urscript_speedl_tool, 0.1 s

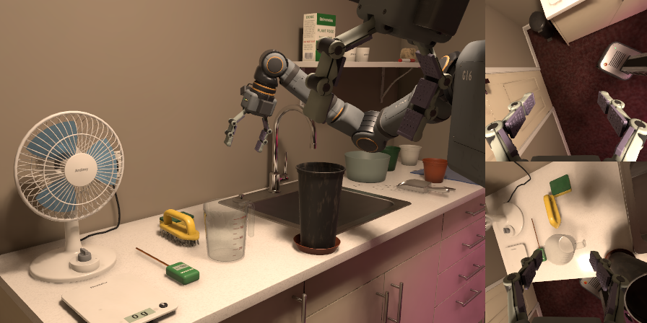R 4 212 1224, -32 94 9, 85 25 46, 84. L 116 61 439, -28 96 11, 88 21 43, 106. Camera 507, 0 21 98, 100 0 0

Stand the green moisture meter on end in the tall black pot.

speedl(in_tool([-0.012, -0.176, 0.103, 0.07, -0.19, -0.22]), a=5) # right
rq_move(52) # right
speedl(in_tool([0.000, 0.000, 0.000, 0.00, 0.00, 0.00]), a=5) # left
rq_move(0) # left
